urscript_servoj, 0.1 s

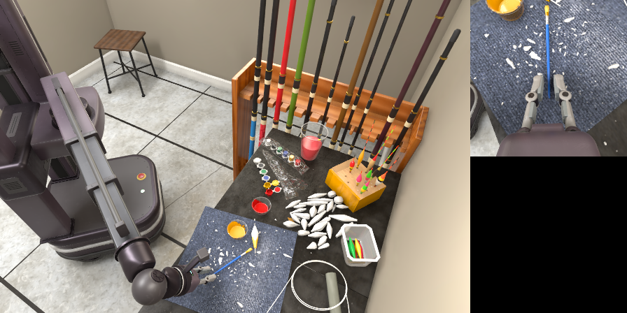R joints 72 176 176 45 -92 88, 439 -741 32, 67 25 -70, 35 -94 0, 14. Torso joints 369. Camera 428 -1068 841, 17 65 -74, 97 -26 -1
servoj([1.2545, 0.176, 0.176, 0.7923, -1.6012, 1.5387])
rq_move(205)
set_torso([0.369])

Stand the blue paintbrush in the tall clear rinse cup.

servoj([1.2505, 0.175, 0.175, 0.7548, -1.5971, 1.5405])
